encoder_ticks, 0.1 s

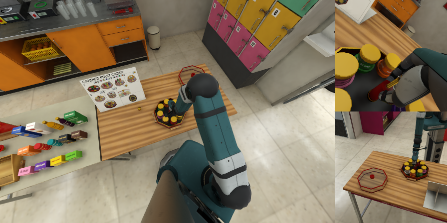R joints -60 57 114 -29 7, 304 452 82, -6 4 -100, 59 81 0, 11, tips 14 28 125, 16 63 125, 7 45 70. Torso joints 819. Base. Head 40 66. Camera -14 211 927, 31 26 -91, 64 -77 0
1371,2701,3343,1723,2126,11,14,28,125,16,63,125,7,45,70,819,0,0,2048,2504,2798

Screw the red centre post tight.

1371,2701,3343,1725,2126,13,17,26,124,15,66,125,6,45,69,819,0,0,2048,2503,2798
